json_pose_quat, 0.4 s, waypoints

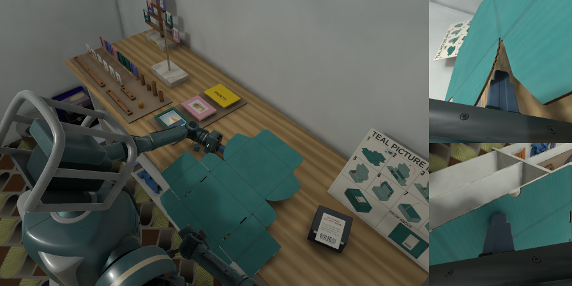R 321 -41 837, 37 43 -83, -7 90 43, 0. L 643 125 902, 32 -92 -22, -12 19 -97, 0. Base. Camera 11 -520 1941, 44 53 -73, 77 -64 0
{"right": {"position": [0.321, -0.041, 0.837], "rotation": [0.191, 0.009, 0.955, 0.225], "gripper": 0.000}, "left": {"position": [0.643, 0.125, 0.902], "rotation": [0.085, -0.150, 0.765, -0.620], "gripper": 0.000}, "base": [0.000, 0.000, 0.000]}

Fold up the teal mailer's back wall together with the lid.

{"right": {"position": [0.317, -0.040, 0.870], "rotation": [0.190, 0.009, 0.957, 0.218]}, "left": {"position": [0.647, 0.111, 0.904], "rotation": [0.087, -0.148, 0.757, -0.631]}}
